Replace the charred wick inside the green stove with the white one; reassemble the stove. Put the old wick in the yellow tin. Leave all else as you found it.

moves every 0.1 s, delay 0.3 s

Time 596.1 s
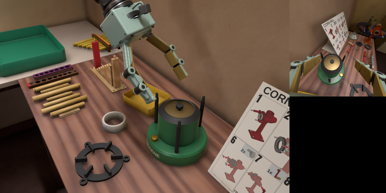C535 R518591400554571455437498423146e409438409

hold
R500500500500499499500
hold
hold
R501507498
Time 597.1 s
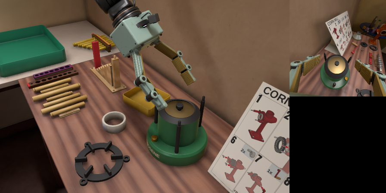C535 R525599402556570457439500421146e414444410

R500516501
R500512501
R500506500
hold
R500500500
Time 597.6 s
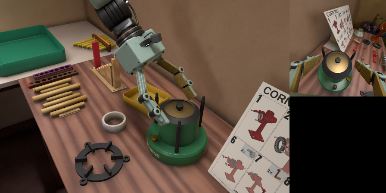C535 R527612401556570456439500421146e421453412

R500500500500500500471
hold
hold
hold
hold
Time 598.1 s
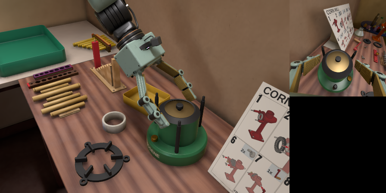C535 R527613401557570457439500421145e421454412

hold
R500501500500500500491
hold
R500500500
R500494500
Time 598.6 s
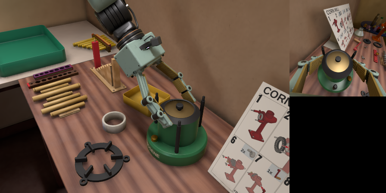C535 R527613401557570457439500421125e421454412

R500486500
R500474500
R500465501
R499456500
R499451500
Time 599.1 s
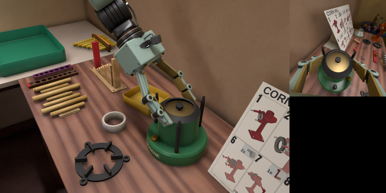C535 R527611401557570457439500421125e420452412

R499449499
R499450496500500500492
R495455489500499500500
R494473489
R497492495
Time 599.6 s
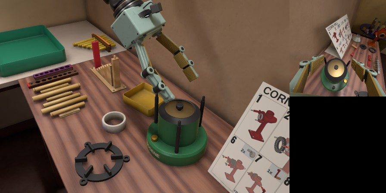C535 R527588401557570457440500420116e409438407

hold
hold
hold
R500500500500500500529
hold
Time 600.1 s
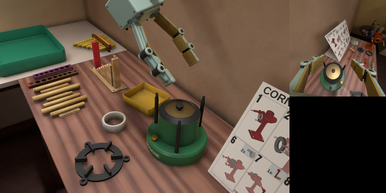C535 R525576398557570458441500420117e402429402

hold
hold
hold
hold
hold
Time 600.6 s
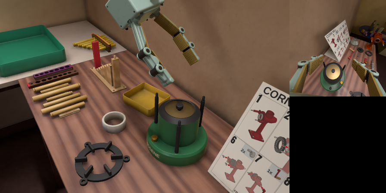C535 R525575398557570458441500420133e402429402

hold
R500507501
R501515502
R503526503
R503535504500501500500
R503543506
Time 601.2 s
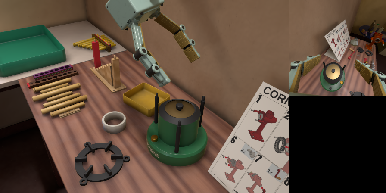C535 R525576398557570458440501420146e403430402

R504546507499501500500
R502545505
R502541503
R500531500
R500524500
